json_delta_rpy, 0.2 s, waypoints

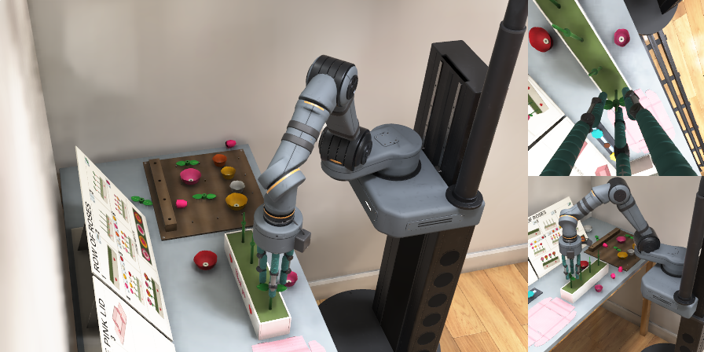R 454 284 128, 0 -1 -100, -98 -21 0, 36. Base. Camera 821 1331 1332, -23 -74 -63, -96 27 5

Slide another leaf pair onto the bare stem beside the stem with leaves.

{"arm": {"position": {"x": 0.1, "y": 0.0, "z": -0.1}}, "base": {"forward": 0.0, "left": 0.1, "turn_left": 0.0}}
